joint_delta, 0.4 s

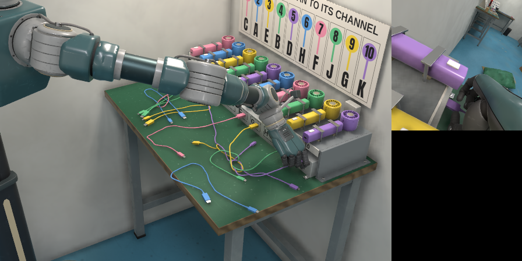R joints 71 54 -105 58 -125 70 -42, 567 -548 33, 23 -7 -97, -35 -94 -1, 10, tips 16 29 106, 18 65 108, 7 43 70, -10 41 61, -21 40 55. Torso joints 759. Base. Camera -485 -1045 892, 64 54 -55, 65 -76 0

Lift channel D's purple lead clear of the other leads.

R540570496723455597582501t501500500i500500500m500501503r500499503l501498503 B500500500
